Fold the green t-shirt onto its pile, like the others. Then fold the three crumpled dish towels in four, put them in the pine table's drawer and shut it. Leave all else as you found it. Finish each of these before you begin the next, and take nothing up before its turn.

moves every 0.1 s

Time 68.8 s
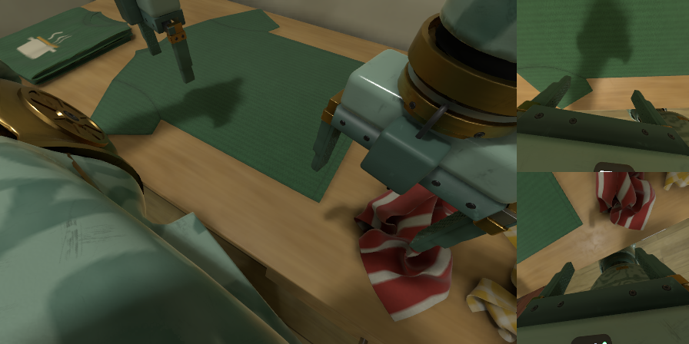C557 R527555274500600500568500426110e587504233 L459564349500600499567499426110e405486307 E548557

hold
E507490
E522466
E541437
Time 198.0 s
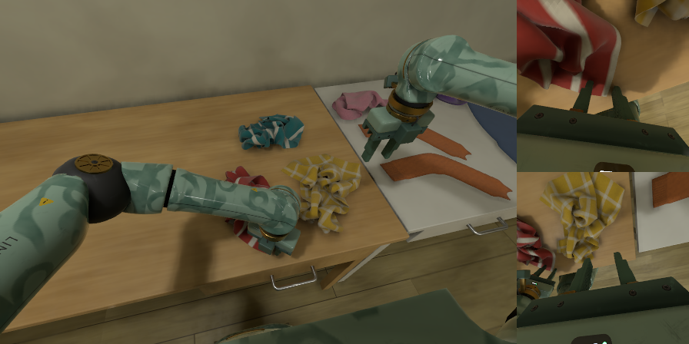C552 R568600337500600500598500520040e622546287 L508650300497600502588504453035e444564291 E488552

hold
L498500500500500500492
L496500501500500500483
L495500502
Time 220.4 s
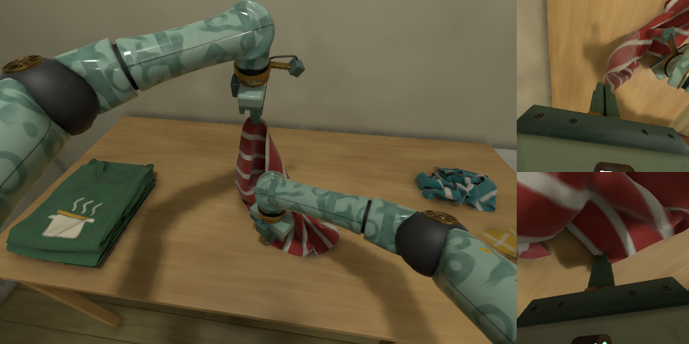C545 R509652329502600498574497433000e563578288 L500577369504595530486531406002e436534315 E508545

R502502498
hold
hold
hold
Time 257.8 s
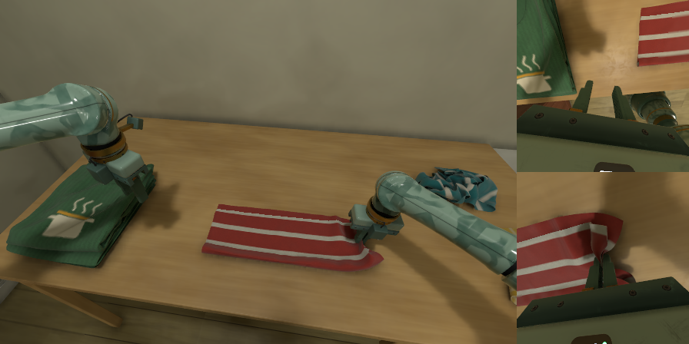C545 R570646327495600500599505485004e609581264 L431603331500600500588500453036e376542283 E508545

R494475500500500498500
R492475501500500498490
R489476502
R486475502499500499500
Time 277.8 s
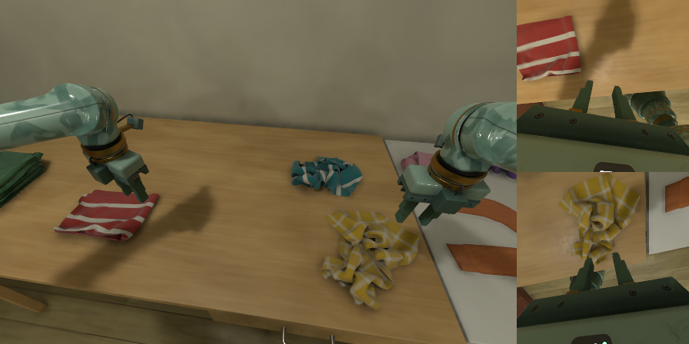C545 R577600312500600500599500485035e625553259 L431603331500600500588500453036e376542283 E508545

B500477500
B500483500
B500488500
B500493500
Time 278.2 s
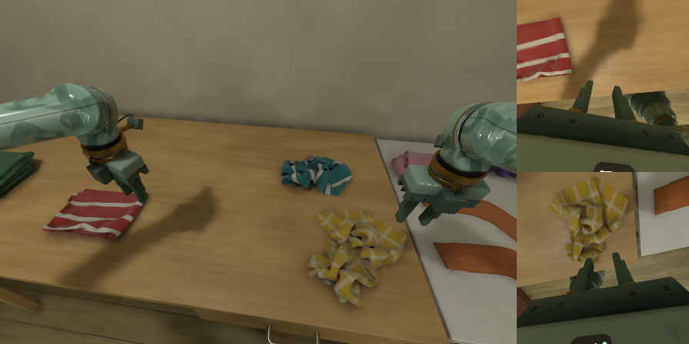C545 R577600312500600500599500485035e626553259 L431603331500600500588500453036e376542283 E508545

hold
hold
hold
E493501
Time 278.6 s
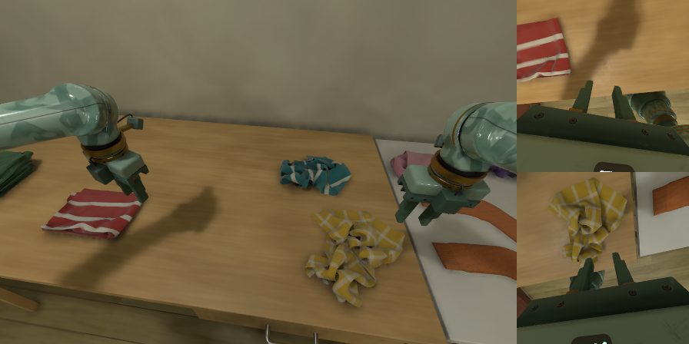C545 R578600312500600500599500485035e626553258 L431603331500600500588500453036e376542283 E508545

E471507
E440515
E414522
E404524
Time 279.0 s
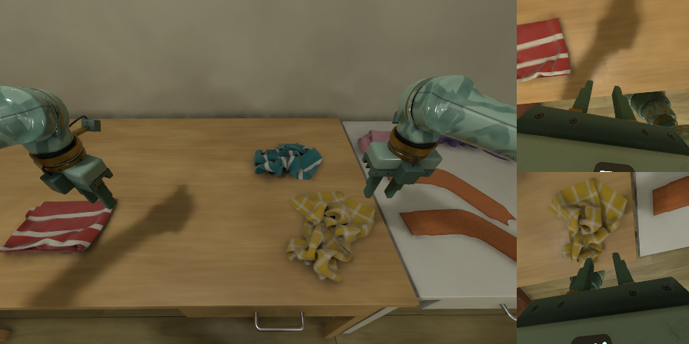C548 R560599326500600500600500505035e617552283 L412602316500600500596500471036e368541258 E497548

E417520
E447513
hold
hold
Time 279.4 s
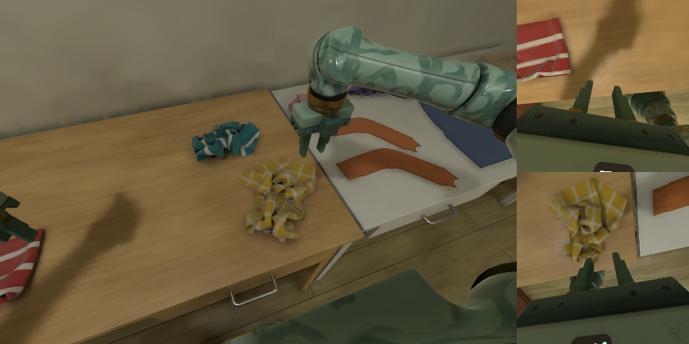C552 R530598340500600500595500533035e598550315 L391600289500600500600500499036e365540221 E481552

hold
hold
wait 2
B500499500
B500492500
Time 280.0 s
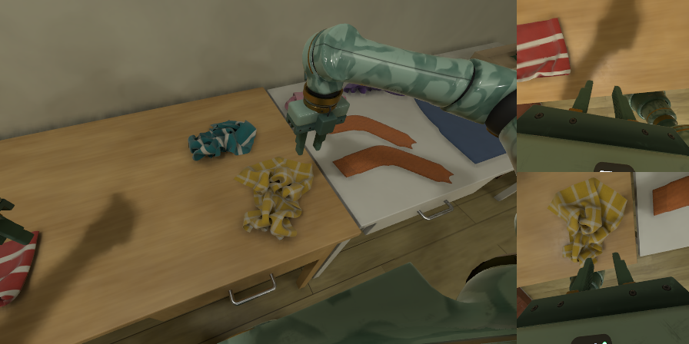C552 R529598341500600500594500534035e597550316 L391600288500600500600500500036e365540220 E480552

B500481500
B499470499
B499461499
B499454499
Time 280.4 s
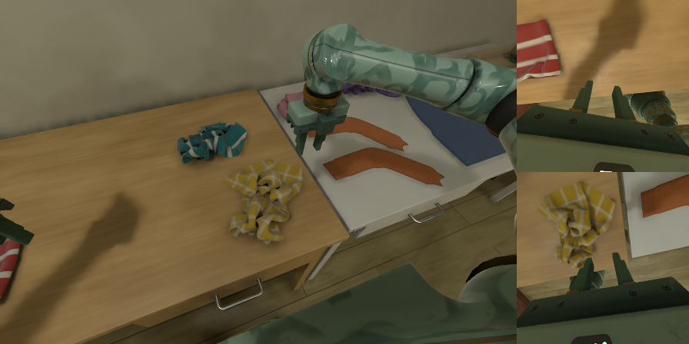C552 R529598341500600500594500533035e597550316 L391600288500600500600500500036e365540220 E480552

B499450499
B498449499
B498452499
B499459499
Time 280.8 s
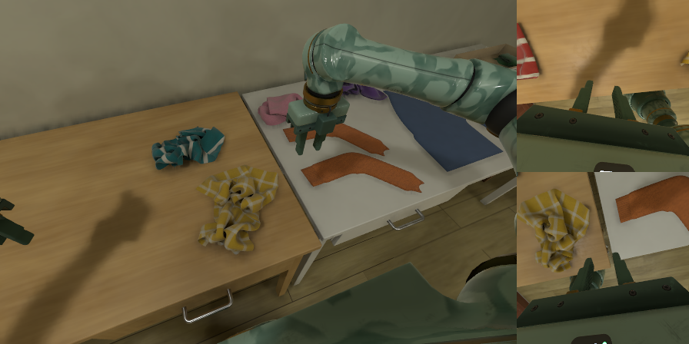C552 R529598340500600500594500534035e599550316 L391600288500600500600500500036e367540221 E480552

B500468499
B500480500
B500491500
hold
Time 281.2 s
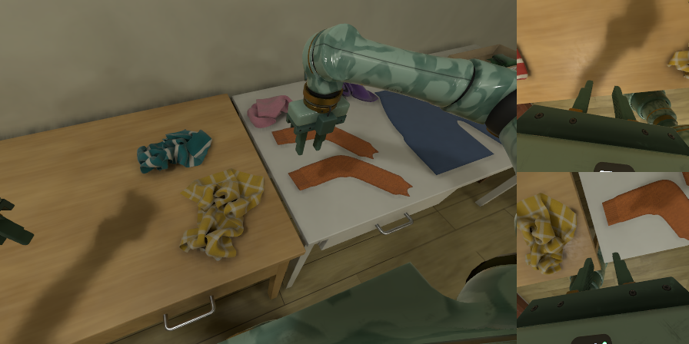C552 R529598340500600500594500534035e596550315 L390600288500600500600500500036e364540220 E480552

hold
hold
hold
hold
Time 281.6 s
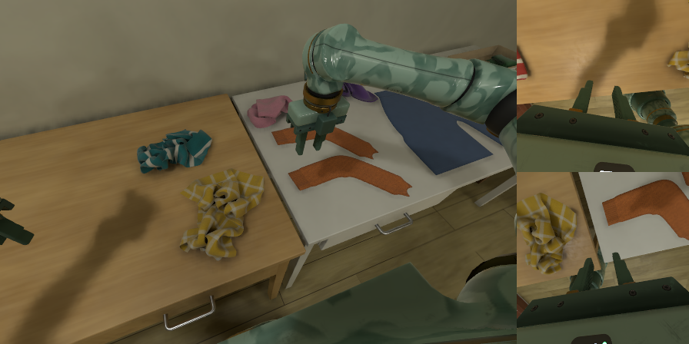C552 R529598340500600500594500534035e597550316 L391600288500600500600500500036e365540220 E480552

hold
L507501509500508500500
L515503518500516500500
L519504523500519500500
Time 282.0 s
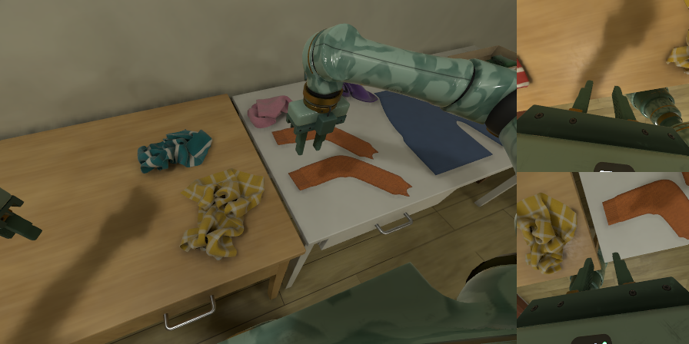C552 R529598341500600500594500533035e597550316 L394601292500600500599500488036e366540225 E480552

L518504522500519500500
L517504521500519500500
L517504521500519500500
L518505521501519500500
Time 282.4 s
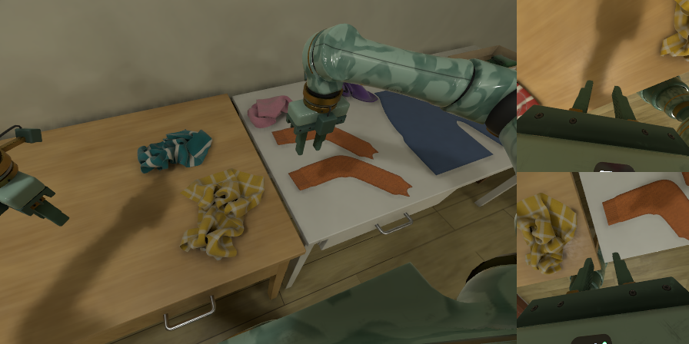C552 R529598341500600500594500534035e597550316 L401603301500600499592500461036e369542236 E480552

L518506521501519500500
L518506521500519500500
L517506520500519500500
L517507520501519500500
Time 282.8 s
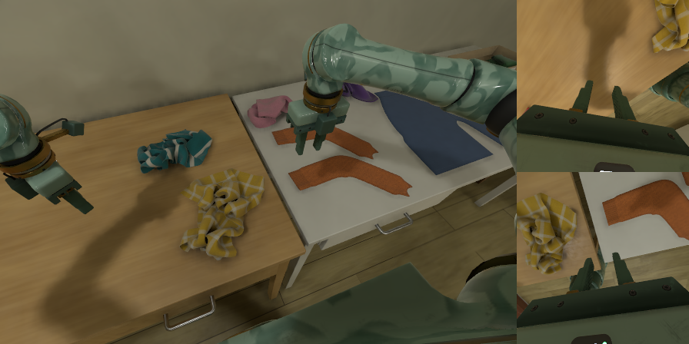C552 R529598340500600500594500534035e597550316 L409606310500600499577499437036e374545247 E480552

L517507520501519500500
L517508519500519500500
L517508518500519500500
L517508517501519500500
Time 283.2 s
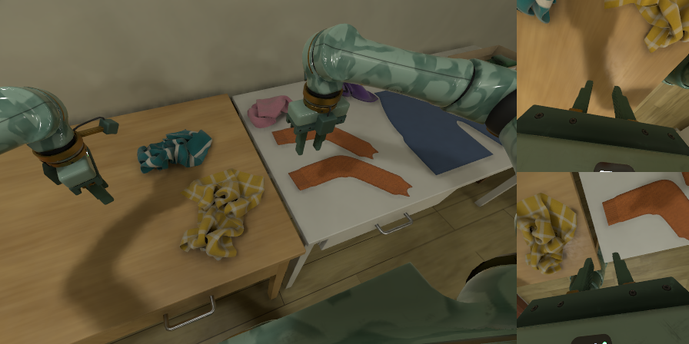C552 R529598340500600500594500534035e597550316 L415609318500600499559499419036e380549256 E480552

L517509516501519500500
L517510516501519500500
L517510516500518500500
L516511515500518500500
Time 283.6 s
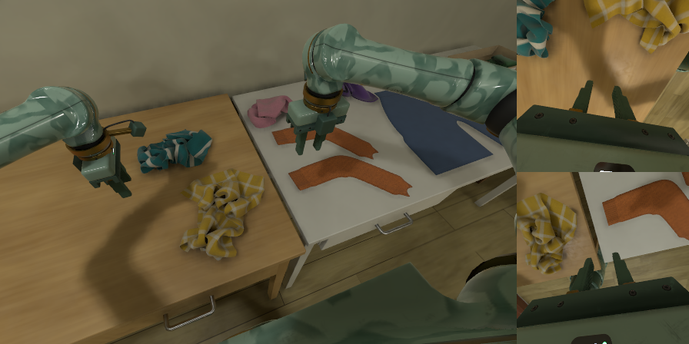C552 R529598340500600500594500534035e597550316 L423613326500600499531499405036e387553263 E480552

L515511514501518500500
L515512514501517500500
L515512514501517500500
L515513513501517500500
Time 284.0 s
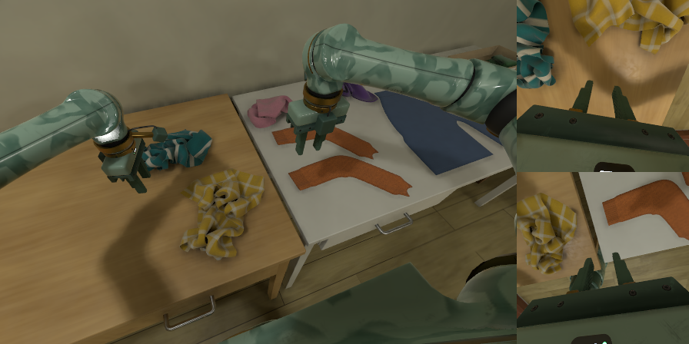C552 R529598341500600500594500534035e597550316 L430619332500600500505500400036e395558268 E480552

L514514512500516500500
L513514512500516500500
L513514512501516500500
L513515511501516500500
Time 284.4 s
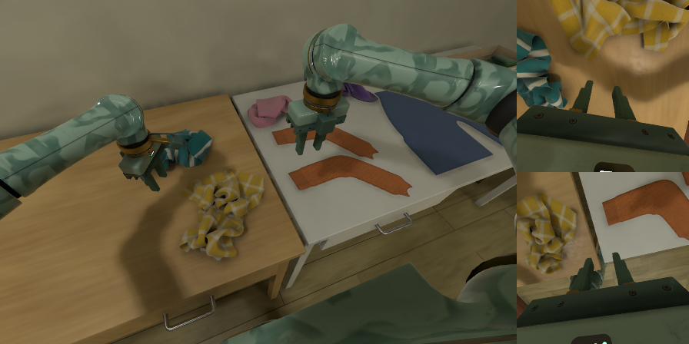C552 R529598340500600500594500534035e597550316 L436625337500600499481499402036e403562273 E480552

L513515510501515500500
L513516509501514500500
L512516509501514500500
L511517508500514501500
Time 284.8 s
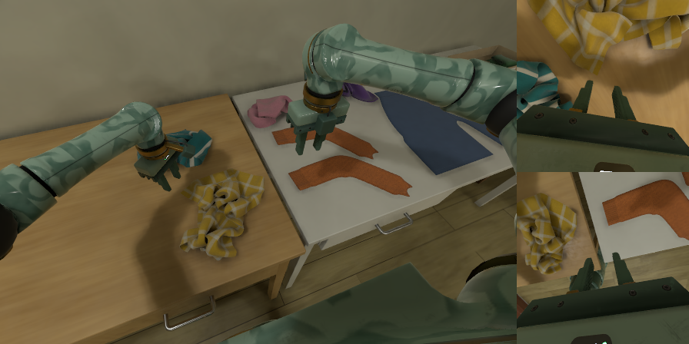C552 R529598340500600500594500534035e597550316 L441632341500600500460500408036e412566276 E480552

L510516507500513501500
L507510504501508500500
hold
hold
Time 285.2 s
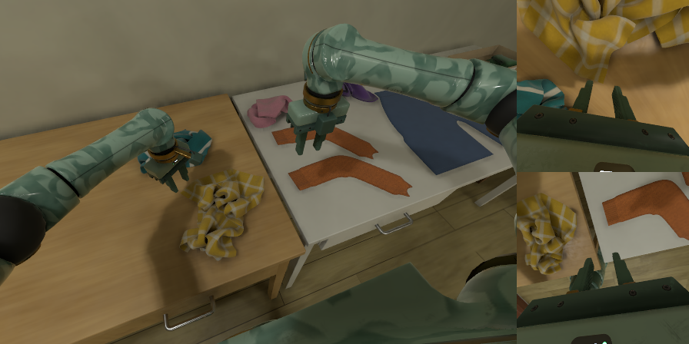C552 R529598340500600500594500534035e597550316 L444637343500600500449500414036e417568277 E480552

L500499499500500500500
hold
L500501500
L500508501500501500500
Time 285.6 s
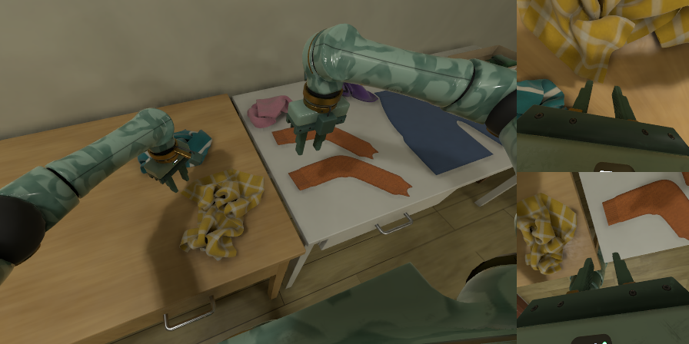C552 R529598340500600500594500534035e597550316 L444637343500600500449500414036e417568277 E480552

L501516501500502500500
L501518501500502500500
L500517501500502501500
L500515501
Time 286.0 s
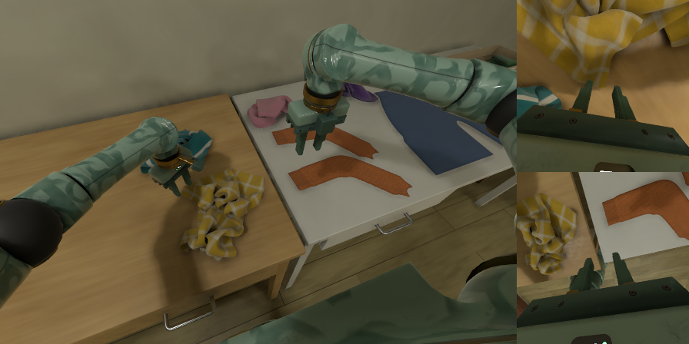C552 R529598340500600500594500533035e597550316 L444644344500600499446499416036e422571278 E480552

L500512501500501500500
L500509500
L500508500
L501506499
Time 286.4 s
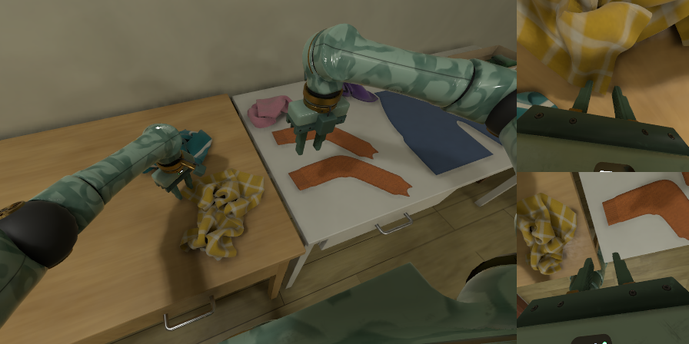C552 R529598340500600500594500534035e597550316 L444649344500600499445499416036e426572278 E480552

L501504499
L500502500
hold
hold
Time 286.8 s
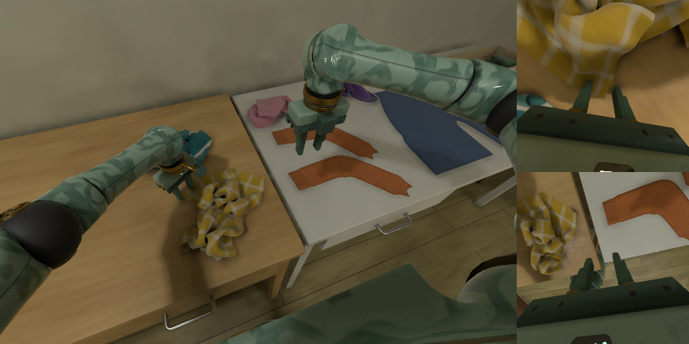C552 R529598341500600500594500534035e597550316 L445650344500600499445499416036e427572278 E480552

L499501500500500500493
L499501499
hold
hold
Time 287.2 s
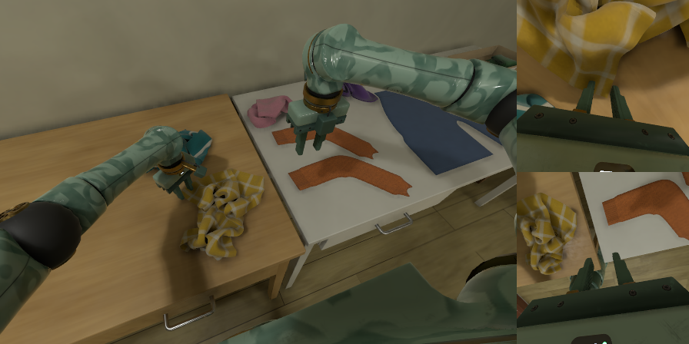C552 R529598341500600500594500534035e597550316 L445650344500600500445500416029e426572278 E480552

hold
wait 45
L499501499500500501493
hold
L499501499499500500500
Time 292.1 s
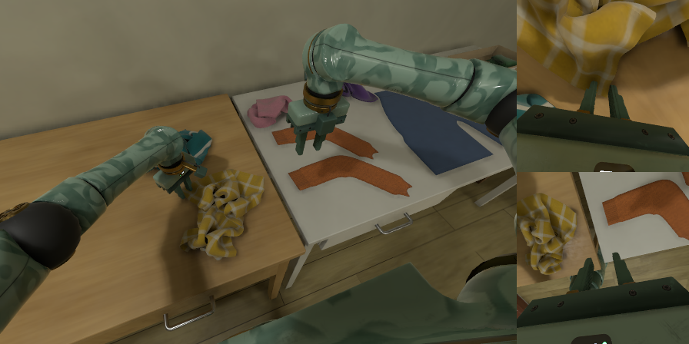C552 R529598341500600500594500534035e597550316 L445650345500600500445500416022e426573278 E480552

L499501499499500500497
hold
hold
L499501499500500500495
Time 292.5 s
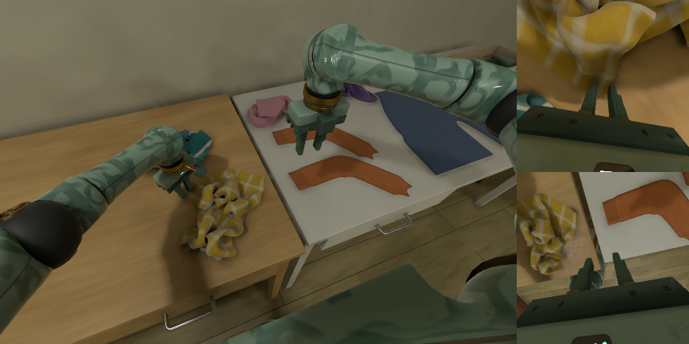C552 R529598341500600500594500534035e597550316 L445650345500600500445500416014e427572278 E480552

hold
hold
L499501499500500500494
hold
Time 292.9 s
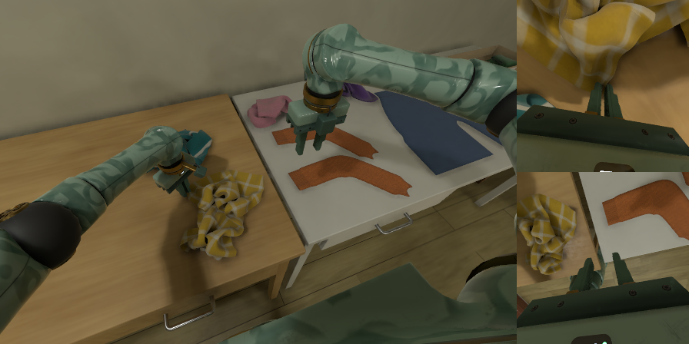C552 R529598341500600500594500534035e597550316 L445650345500600500445500416007e426573278 E480552

hold
L499501499499500501495
hold
L500501499500500500500
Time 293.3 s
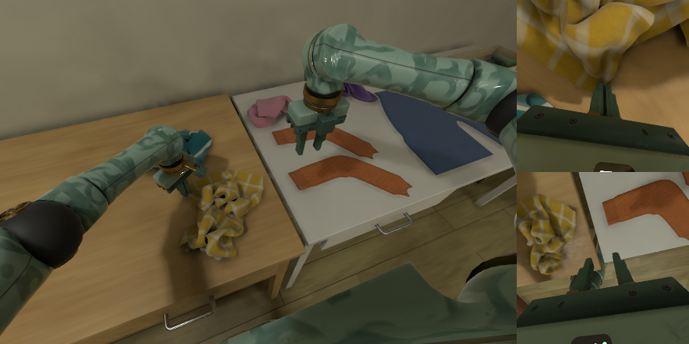C552 R529598341500600500594500534035e597550316 L445650345499600499445499416002e427572278 E480552

hold
hold
hold
L499490498500499500500
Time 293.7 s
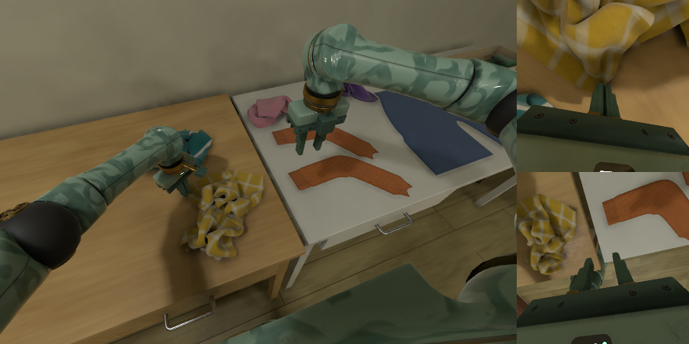C552 R529598341500600500594500534035e597550316 L445649344500600500446500416002e426572278 E480552

L498479496500498500500
L498472495500498500500
L499472494499498500500
L499472495499498500500e483486500
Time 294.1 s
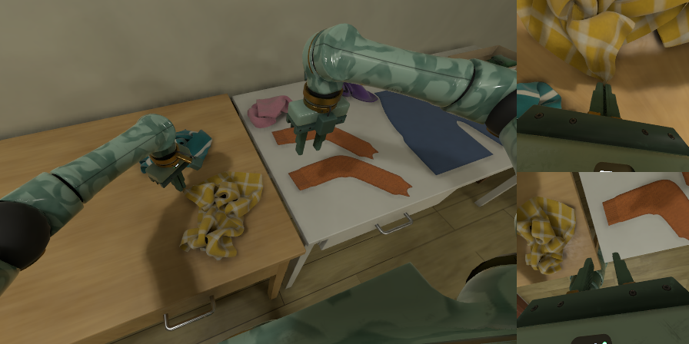C552 R529598341500600500594500534035e597550316 L444638342500600500448500414002e418570276 E480552

L499474496500498500500
L498483497500498500500
hold
hold
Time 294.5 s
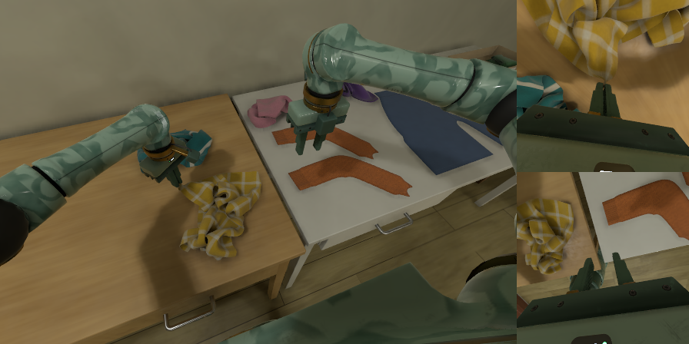C552 R529598340500600500594500533035e597550316 L443633342500600500450500413002e413566276 E480552

hold
hold
hold
L501483497500496500500
L502467494500492500500
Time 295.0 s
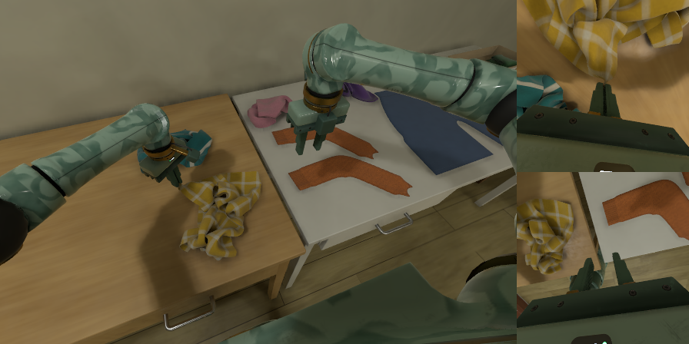C552 R529598340500600500594500534035e597550316 L444632341500600500451500413002e412565276 E480552

L502459492500491500500
L502459491499491499500
L501459491499490499500
L501459491499490500500
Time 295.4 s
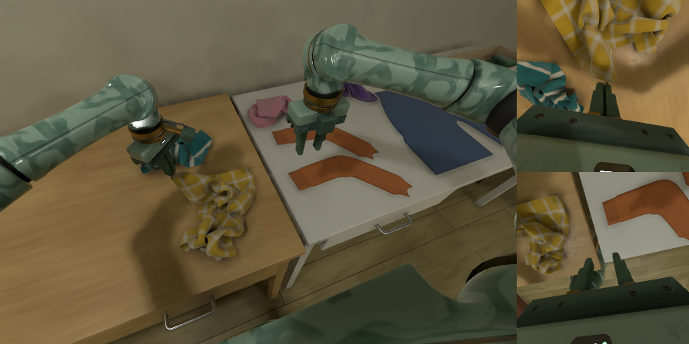C552 R529598340500600500594500534035e597550316 L444613338500600500464501407002e405557276 E480552

L500458491499490500500
L500457490500490500500
L499456490500489500500
L498455490499489500500
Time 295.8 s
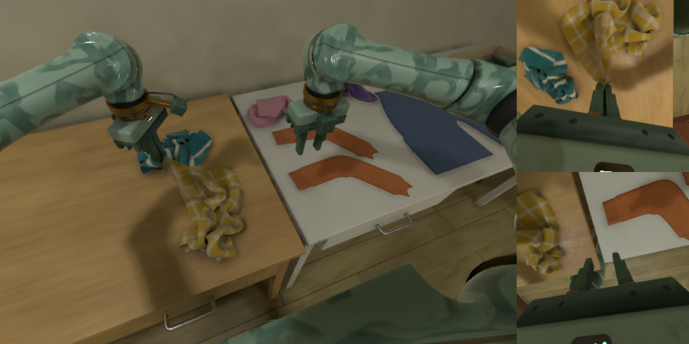C552 R529598340500600500594500534035e597550316 L444595334500600501478501402002e401545275 E480552

L497453489499489500500
L496452488499488500500
L493451487500488499500
L491451486500488499500
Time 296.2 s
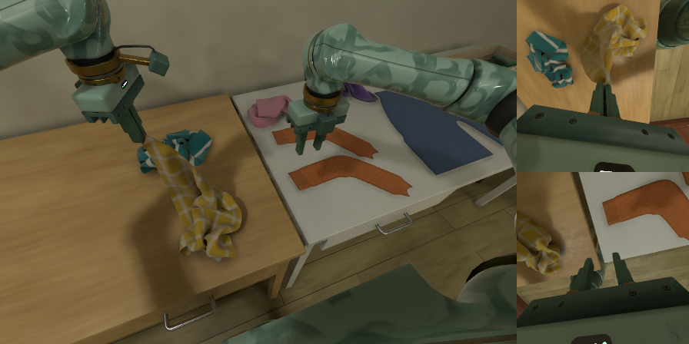C552 R529598340500600500594500534035e597550316 L442576329500600501495501400002e397530273 E480552

L489454486499488500500
L489457487499489500500
L488462488499490500500
L487467488500491500500
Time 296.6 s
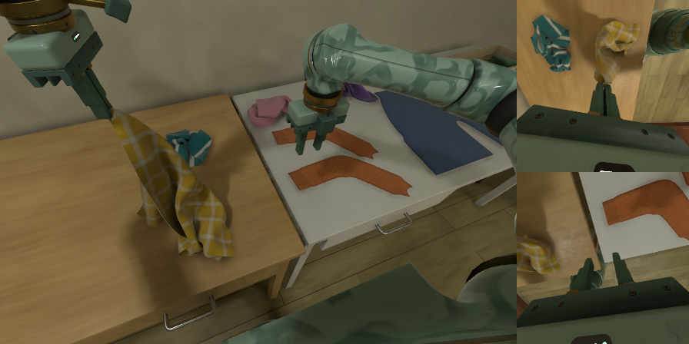C552 R529598340500600500594500534035e597550316 L437558324500600500511500401002e394517267 E480552

L484471489500492500500
L483474489499492500500
L481476489499492500500
L480478488500493500500
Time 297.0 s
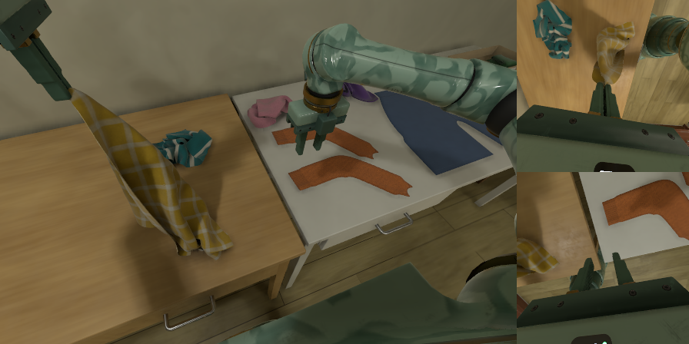C552 R529598340500600500594500534035e597550316 L430547320500600500523500403002e391509261 E480552

L478480488500494500500
L476482488500494500500
L475485488500494500500
L476488489500495500500
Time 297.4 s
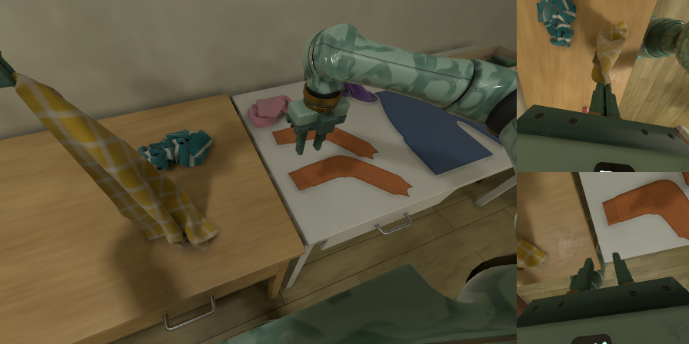C552 R529598340500600500594500534035e597550316 L420539315500600500531500405002e387505253 E480552

L484494493
L494497497
hold
hold
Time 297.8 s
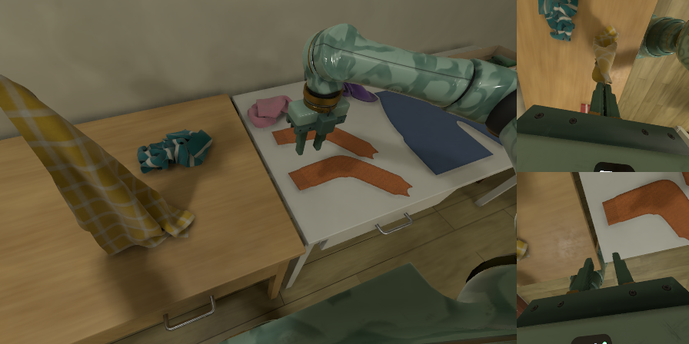C552 R529598340500600500594500533035e597550316 L416537313500600500533500406002e385504250 E480552

hold
L500500499
E503499
E521493
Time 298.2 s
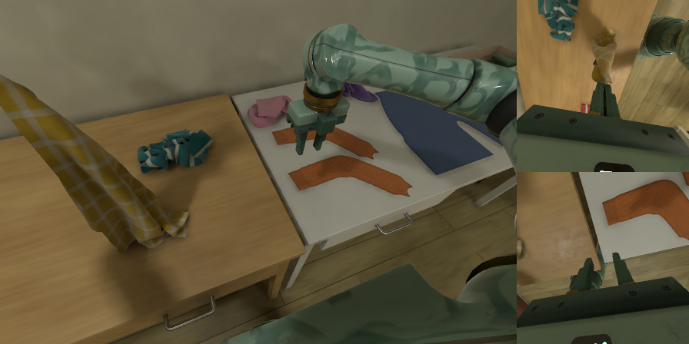C552 R529598340500600500594500533035e597550316 L416538313500600500533500406002e385504251 E480552

E548483
E571475
E575473
E556480
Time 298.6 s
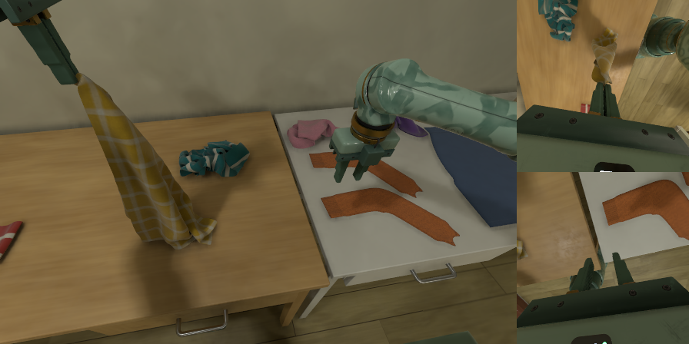C548 R554600329500600500599500510035e614552289 L438539329500600500510500401002e393506276 E494547

hold
hold
hold
L500499499500499500500
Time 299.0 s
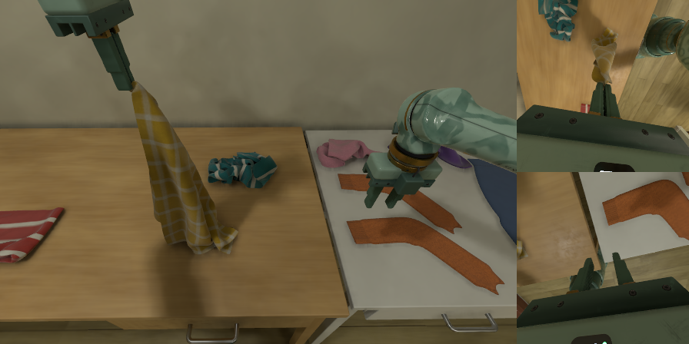C545 R565600322500600500600500499035e620553276 L449540335500600500499500400002e399507287 E500545

hold
hold
L500500500
hold
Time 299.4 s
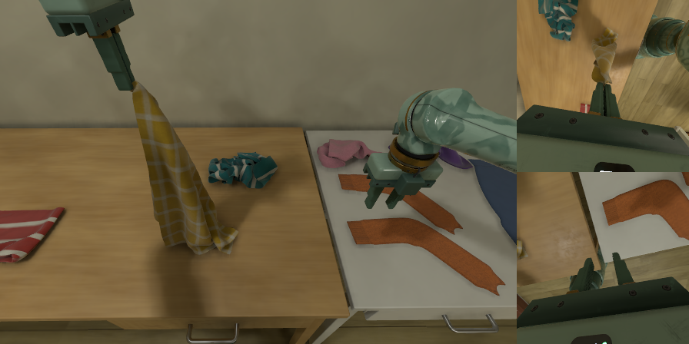C545 R565600322500600500600500499035e620553276 L449540335500600500500500400002e399507287 E500545

hold
hold
hold
B500504500
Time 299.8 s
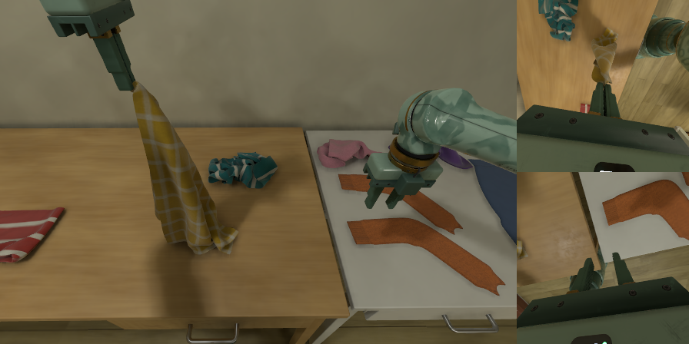C545 R565600322500600500600500499035e620553276 L449540335500600500500500400002e399507287 E500545

B500511500
B500520500
B500529500
B500537500
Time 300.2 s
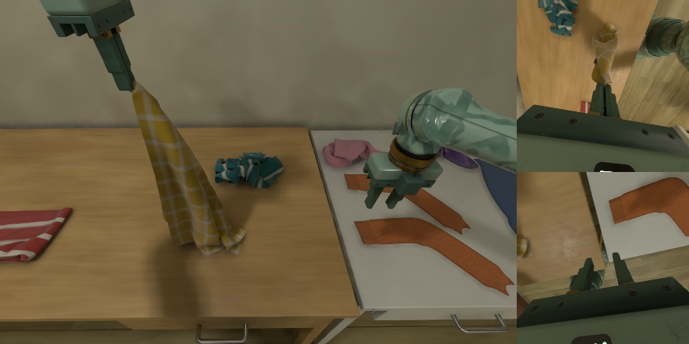C545 R565600322500600500600500499035e620553276 L449540335500600500500500400002e399507287 E500545

B500544500
B499550500
B499555500
B500558500
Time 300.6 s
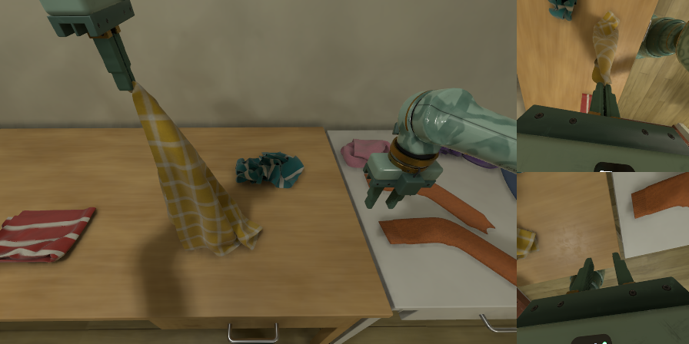C545 R565600322500600500600500499035e620553276 L449540335500600500500500400002e399507287 E500545

B500559500
B500559501
B500558501
B499555500
